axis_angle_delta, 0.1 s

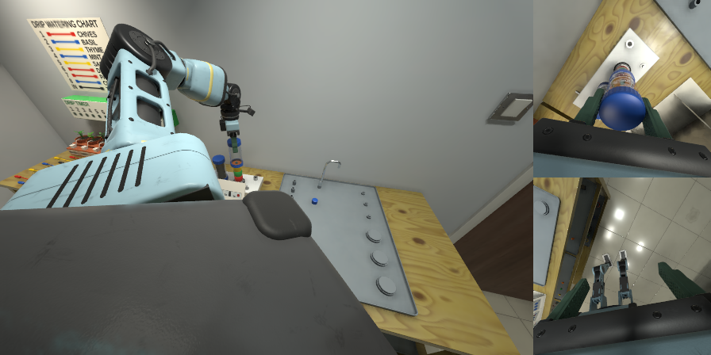R 325 -168 348, 0 0 -100, 0 -100 0, 110. L 263 747 232, 0 0 -100, -18 -98 0, 57. Base. Head 66 39. Camera 115 78 608, 32 71 -63, 91 -41 0

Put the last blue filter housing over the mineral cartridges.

right position: 0.0 0.0 0.0
left position: 0.0 0.0 -3.1; gripper: 4.9
